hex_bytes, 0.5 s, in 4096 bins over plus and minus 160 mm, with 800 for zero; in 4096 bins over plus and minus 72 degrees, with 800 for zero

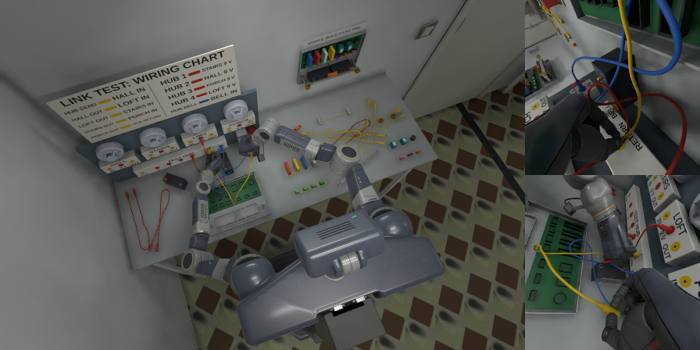R -83 1313 592, 17 98 -2, -98 18 11, 0, tips 17 35 106, 19 55 109, 7 45 62, -10 43 56, -22 42 50. L -284 1388 627, -45 33 83, -89 -26 -37, 0, tips 15 -42 124, 17 -51 125, 6 -45 63, -10 -43 56, -22 -41 52. Base. Camera 1474, -3 93 36, 100 3 0

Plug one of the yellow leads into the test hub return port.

80B7F97F9800800800FE77FF7FF80D8017F37F28008008008008008008008008007E27FF82F800800800FFF7F682B80E7F97DE80880080782E80281282480880E81F800800800
